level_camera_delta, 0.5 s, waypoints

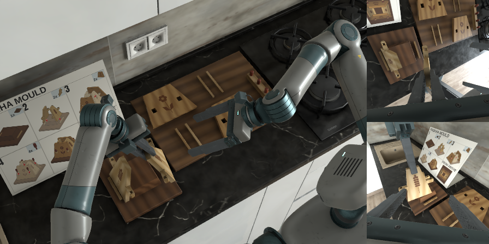R 49 1184 723, -81 59 2, 12 14 98, 117. L -87 1200 670, 40 90 14, 84 -43 34, 13. Base. Camera 1430, 1 84 54, 100 -1 0

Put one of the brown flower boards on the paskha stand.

R545546608488538469507 L487549544492483520487 B500500500
